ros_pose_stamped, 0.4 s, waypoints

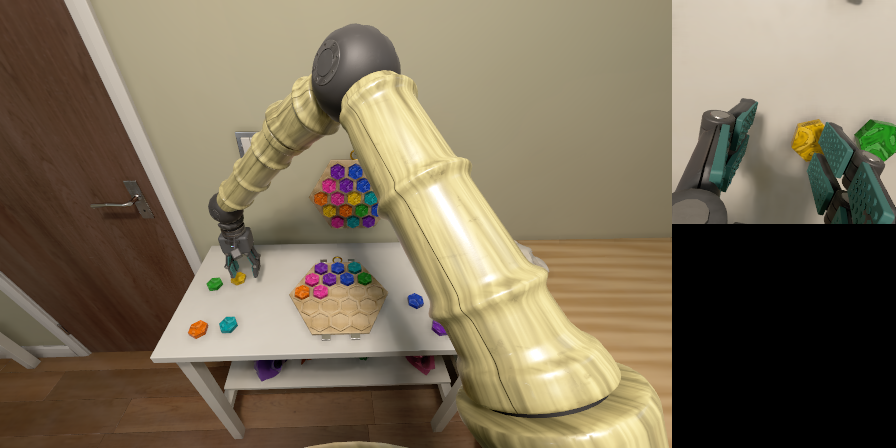R 754 132 67, 0 0 -100, 20 98 0, 57. Base. Head -13 36. Camera 135 -20 660, 79 -18 -59, -22 -97 0
pose: {position: {x: 0.7535, y: 0.1323, z: 0.0669}, orientation: {x: -0.099, y: -0.995, z: 0.002, w: 0.001}}
gripper: {position: 0.0572}
base: {forward: 0.0000, left: 0.0000, turn_left: 0.000}
head: {pan: -0.227, tilt: 0.634}

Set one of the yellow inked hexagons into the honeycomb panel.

pose: {position: {x: 0.7692, y: 0.1672, z: 0.0562}, orientation: {x: -0.098, y: -0.995, z: -0.001, w: -0.002}}
